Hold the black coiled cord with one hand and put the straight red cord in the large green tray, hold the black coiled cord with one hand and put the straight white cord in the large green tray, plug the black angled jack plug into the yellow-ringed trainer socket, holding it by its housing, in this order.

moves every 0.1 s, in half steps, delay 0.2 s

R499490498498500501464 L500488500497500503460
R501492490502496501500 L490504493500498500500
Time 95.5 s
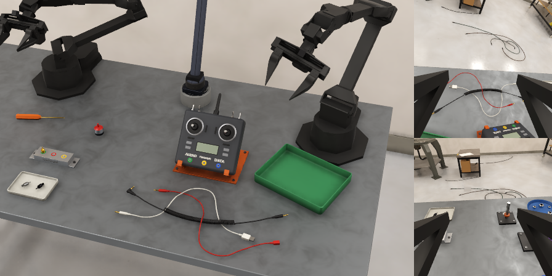C540 R348748647472538412405504532066 L538718553442551436418463544066

R503496474507488498500 L473532484504496495500
R510500453513474498500 L454562472508494488500
R516502432516466501500 L440584464509494482500
R521508412520462502500 L431594457510492480500
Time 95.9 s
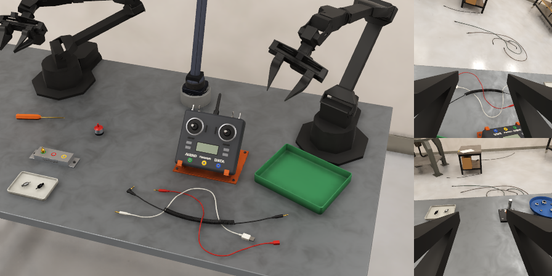C540 R349749645478542412404505526036 L535722551445554436416463541038

R535512396522460502500 L428598454510492480500
R547516382522460504500 L426598453508490479500
R555520376519462506500 L426596453508490481500
R562522372517466507500 L425592451508490481500
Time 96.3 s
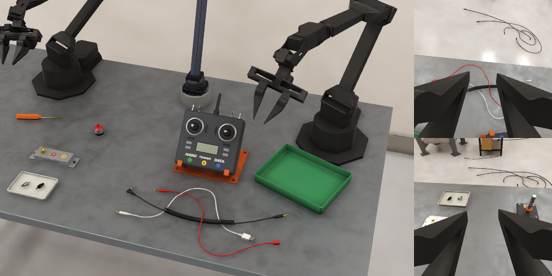C540 R353754630498554416400505506030 L524739544456565438410471533026

R568524374515470506500 L423584450507492483500
R574522376512472508500 L423582448507492483500
R580522377510474507500 L421582450507490483500
R585522379508474507500 L421584450507490483500
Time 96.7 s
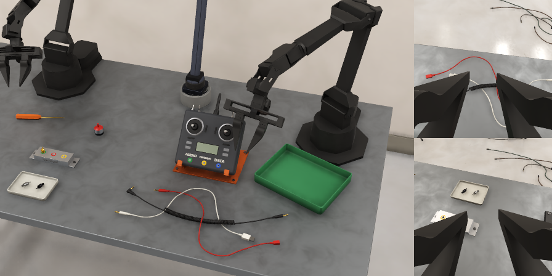C540 R364760612511564424401503489030 L513757537468574441406480526026

R591522383507476506500 L419586449509490484500
R596522386505476506500 L419588449509490484500
R600522392505476506500 L419586449509490484500
R606522395507476506500 L422586452509490484500
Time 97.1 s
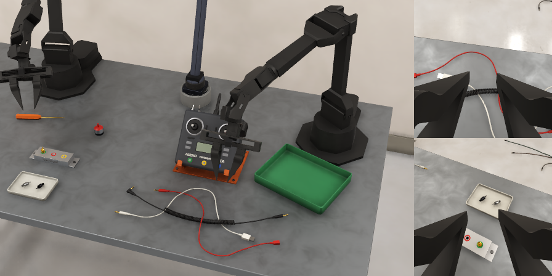C540 R376767594518570431403502476030 L502774529480581445402489519026

R609522398507478506500 L425582457508490486500
R608520402505480506500 L439578466505492489500
R609520405505480506500 L461572478502494494500
R614520410505480506500 L476558489501498498500
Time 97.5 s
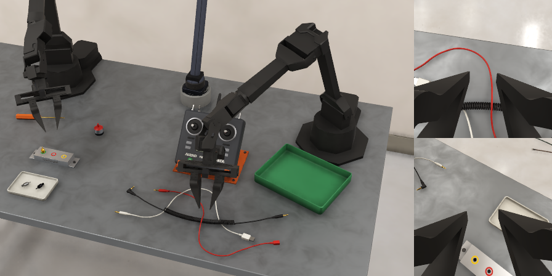C540 R393774579524575438406501465030 L492791523492586449401499513026

R619518414505480506500 L483538493
R622518419505480506500 L485516494
R627516422505478506500
R629516429505478506500
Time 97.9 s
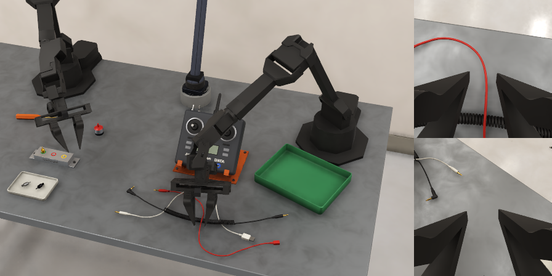C540 R410780566527579445411500455030 L490801522495587451401501512026

R630514434503478505500
R634512441503480505500
R638512449503478505500
R638512457505478506500
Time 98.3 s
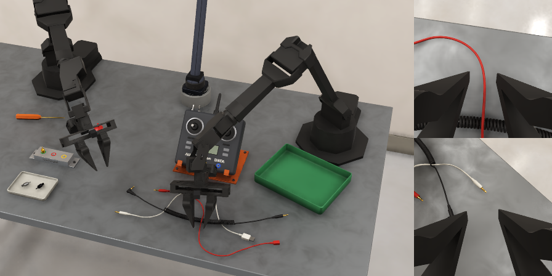C540 R429786556530583453416499445030 L490802522495587451401501512026

R633514464503480505500
R608518471501484502500
R577524479498488499500
R543526488496492499500
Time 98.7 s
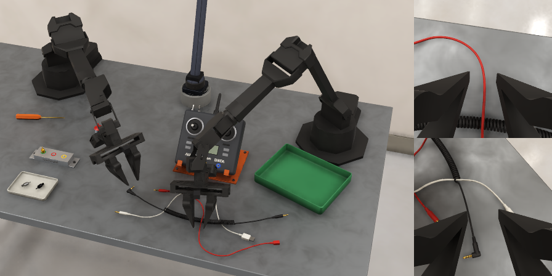C540 R449793550531586461423499436030 L490802522495587451401501512026

R519524491496496499500
R510512495496498499500
hold
hold
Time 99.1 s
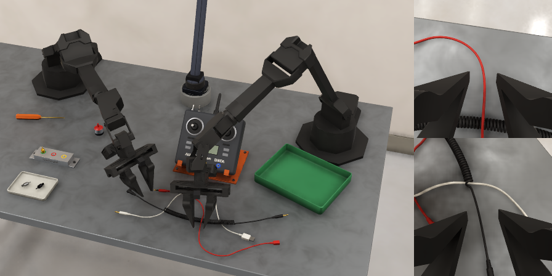C540 R453801550531587463425499434030 L490802522495587451401501512026

hold
R509482496 L491486495
R514488494495500496500 L489494488496498505500
R519496491493500496500 L487506480
R521508494 L489520480
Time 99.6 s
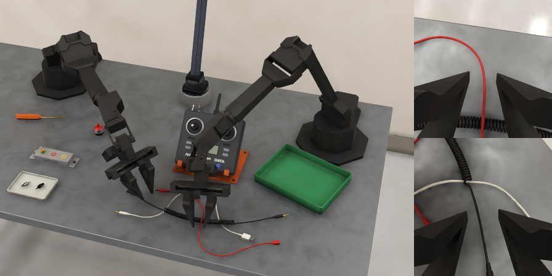C540 R453802550532587463425499434030 L490802522495587451401501512026

R520516497495498496500 L494526484
R514512502 L498520487497498503500
R510508503 L500512492
L502504494
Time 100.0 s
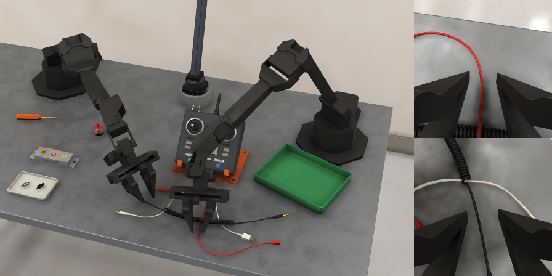C540 R455807549532587462424499435030 L489807520494587450401500511026

hold
R509484498
R509484498496498499470 L500496494498500501474
hold
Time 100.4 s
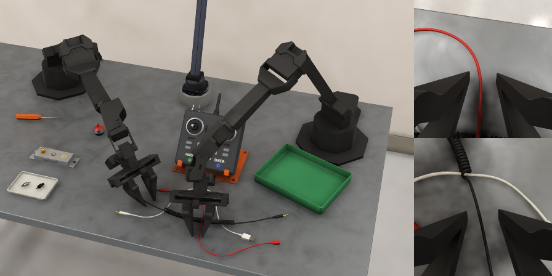C540 R455809549532587462425499434030 L489809520495587450401500511026

hold
hold
R509480498 L509494492
hold
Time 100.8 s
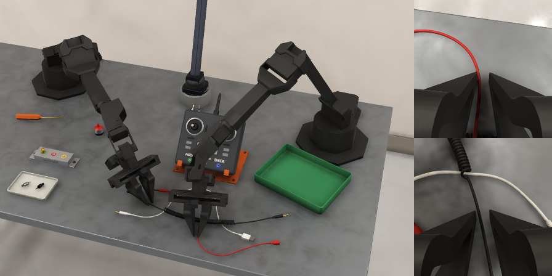C540 R455809549532587463425499434004 L488809521494586450401500513003

hold
hold
L514452494496498505500
L521412498494498507500
L533374508493498508500
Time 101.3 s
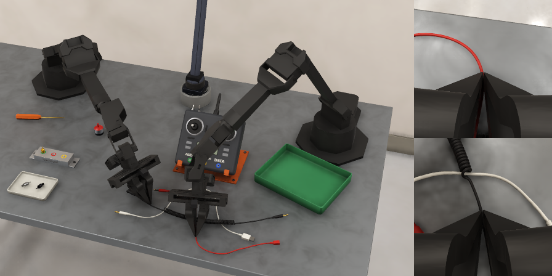C540 R455809549532587463425499434001 L488809521493586450401500513001

L541350516
L556354529
L575364536494498507500
L586370542
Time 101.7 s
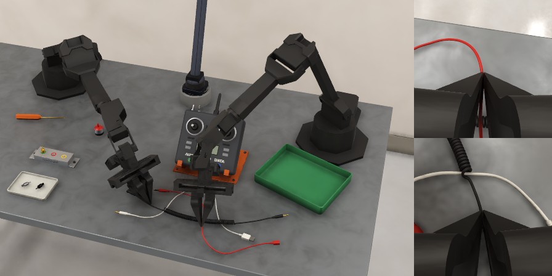C540 R455810549532587463425499434001 L493796523493586449401499512001

L591374543
L593376546497498503500
L594382548497496503500
L594386550
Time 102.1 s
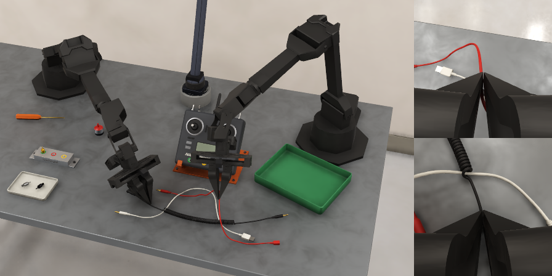C540 R455809549532587462425499434000 L506778530493585448401498512001

L594392550
L594400550495498503500
L596410551
L596420551497496503500
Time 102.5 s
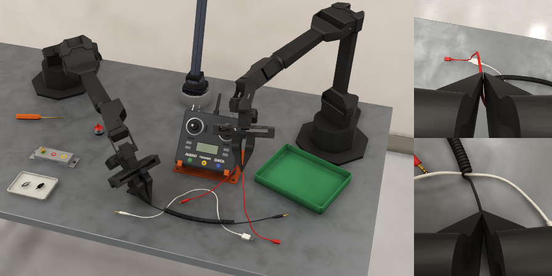C540 R455809549532587462425499434000 L520763538493585448401499511001

L596428551
L596432551497496503500
L596436551
L591442552
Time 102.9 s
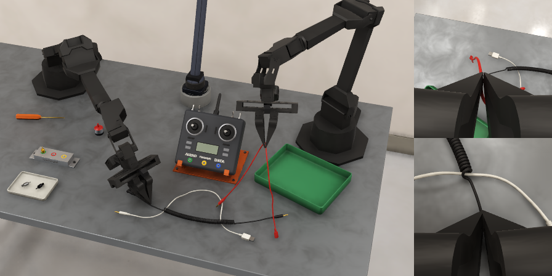C540 R455809549532587462425499434000 L535752547494585447400498509001

L590448549498498501500
L585454546
L581460543498498501500
L576464541498498501500
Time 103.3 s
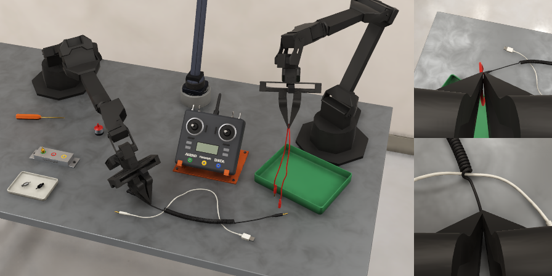C540 R455809549532587462425499434000 L549743555494584447400498508001

L570468539
L564472537498498501500
L561476534
L556478531
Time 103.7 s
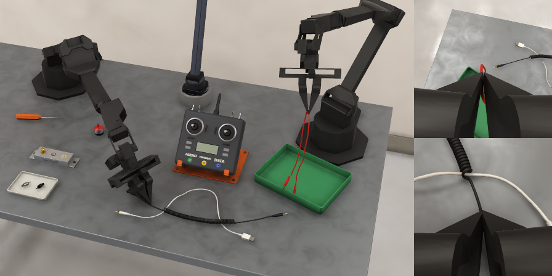C540 R455809549532587462425499434000 L560738561494584446400498508001

L550480527498498499500
L545484524
L538486521
L527490514
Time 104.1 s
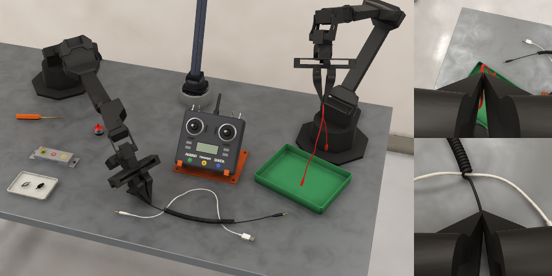C540 R455809549532587462425499434000 L569735566495584446400498507001

L516492509
hold
L504496501
hold
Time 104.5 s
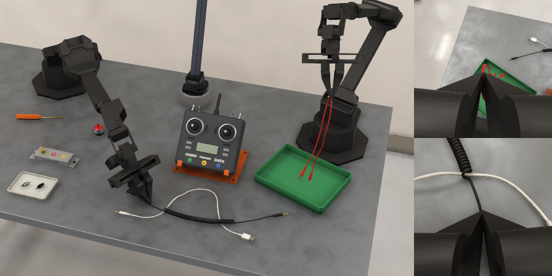C540 R455809549532587462425499434000 L573734568495584446400499507001

hold
hold
hold
hold
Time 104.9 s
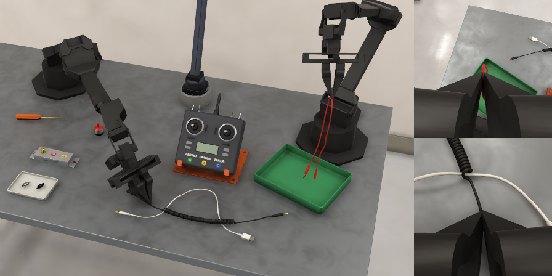C540 R455809549532587462425499434000 L573734569495584446400499507001

hold
hold
hold
hold
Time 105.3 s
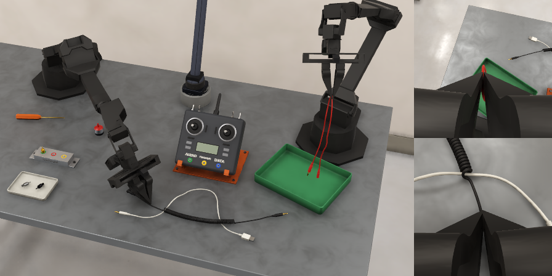C540 R455809549532587462425499434000 L573734569495584446400499507001

hold
hold
hold
hold
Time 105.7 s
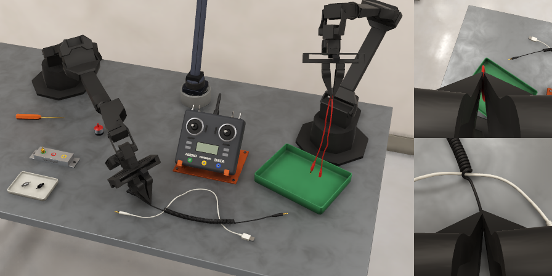C540 R455809549532587462425499434000 L573734569495584446400499507001

hold
hold
hold
hold
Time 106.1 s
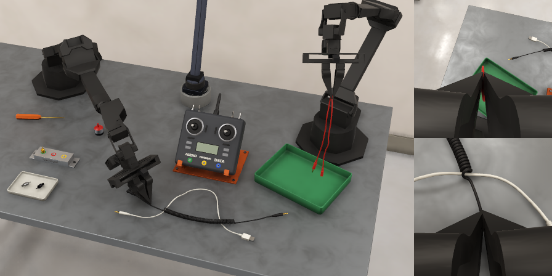C540 R455809549532587462425499434000 L573734569495584446400499507001

hold
hold
hold
hold
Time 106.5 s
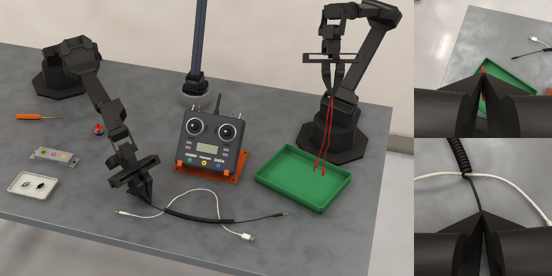C540 R455809549532587462425499434000 L573734569495584446400499507001

hold
hold
hold
hold
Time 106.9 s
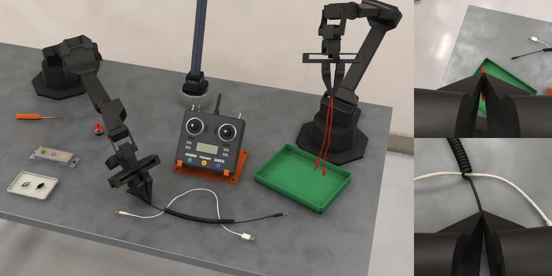C540 R455809549532587462425499434000 L573734569495584446400499507001

hold
hold
hold
hold
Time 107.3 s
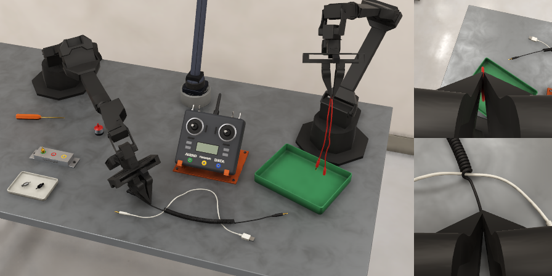C540 R455809549532587462425499434000 L573734569495584446400499507001

hold
hold
R509476498
R510446493493500496500
R512416489488500492500
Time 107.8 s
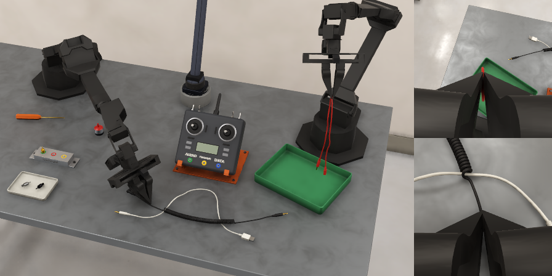C540 R455809549532587462425499434000 L573734569495584446400499507001

R512404487
R513400485
R512406487
hold
hold
